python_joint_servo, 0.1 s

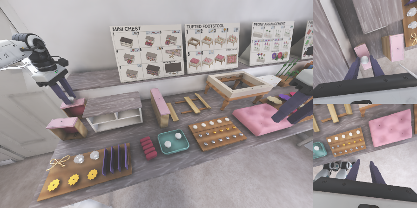R joints 117 79 -96 103 -80 108 -146, 386 -440 213, 1 0 -100, -15 -99 0, 38. L joints 99 47 -96 51 -86 94 -81, 576 453 143, 1 1 -100, -100 -9 -1, 39. Torso joints 294. Base. Head 0 42. Camera 154 0 490, 74 0 -67, 0 -100 0
right.servo_j([2.045, 1.385, -1.680, 1.800, -1.404, 1.893, -2.555])
right.gripper.move(0.038)
left.servo_j([1.736, 0.814, -1.672, 0.889, -1.502, 1.649, -1.410])
left.gripper.move(0.039)
torso.move(0.294)
base.move(0.000, 0.000, 0.000)
head.move(0.002, 0.734)

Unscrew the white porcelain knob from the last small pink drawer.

left.servo_j([1.729, 0.805, -1.656, 0.870, -1.509, 1.662, -1.890])
